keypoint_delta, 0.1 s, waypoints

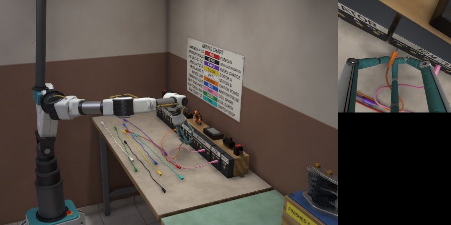R 111 940 2065, 33 93 13, 36 0 -93, 5, tips 0 -18 198, 5 1 200, -2 2 198. Base. Camera 997, 0 34 94, 100 0 0

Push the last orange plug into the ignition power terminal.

R500500500495500514505500487t500515495i476487487m521487489 B500500500
